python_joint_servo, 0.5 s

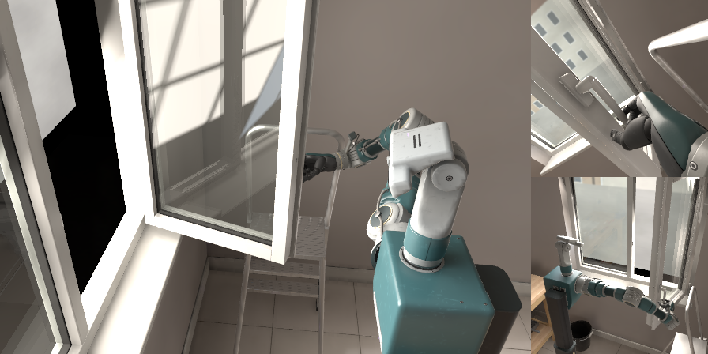R joints 41 114 -102 74 44 79 123, 276 -600 1218, 50 82 -27, 86 -50 9, 8, tips 15 34 124, 14 69 126, 6 43 74, -10 40 66, -22 39 60. Torso joints 874. Camera 321 669 2041, 4 -84 -55, -100 -8 4
arm.servo_j([0.724, 1.994, -1.781, 1.288, 0.770, 1.371, 2.146])
arm.gripper.move(0.008)
arm.move_thumb(0.015, 0.034, 0.124)
arm.move_index(0.014, 0.069, 0.126)
arm.move_middle(0.006, 0.043, 0.074)
arm.move_ring(-0.010, 0.040, 0.066)
arm.move_little(-0.022, 0.039, 0.060)
torso.move(0.874)

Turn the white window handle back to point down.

arm.servo_j([0.716, 1.934, -1.754, 1.211, 0.772, 1.344, 2.187])
arm.gripper.move(0.021)
arm.move_thumb(0.015, 0.010, 0.124)
arm.move_index(0.017, 0.059, 0.121)
arm.move_middle(0.006, 0.044, 0.075)
arm.move_little(-0.021, 0.039, 0.060)
